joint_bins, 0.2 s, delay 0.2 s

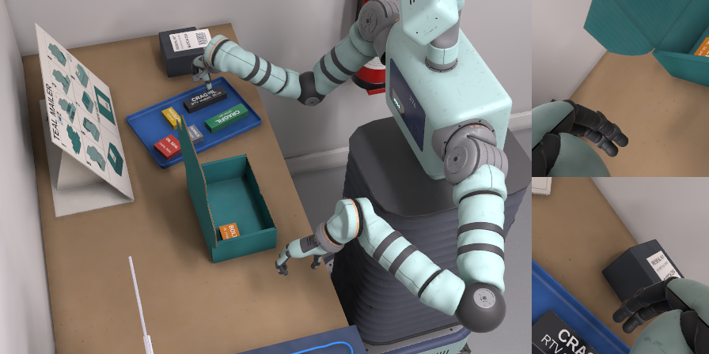R joints 31 17 15 106 37 -150 115, 479 -426 876, 0 1 -100, 22 -98 0, 52, tips 12 7 105, 18 72 105, 3 72 105. L joints 40 77 -34 136 75 -86 83, 431 239 932, 0 0 -100, -98 18 0, 50, tips 13 -9 104, 18 -70 106, 3 -71 105. Torso joints 228. Base. Camera 792 1074 2307, -20 -61 -77, -96 29 2

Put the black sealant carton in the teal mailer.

117 135 119 125 126 148 125 164 128 128 128 128 128 128 128 128 128 128 128 128 128 128 128 128 158 128 128 128 128 128 128 128 128 128 128 128 128 128
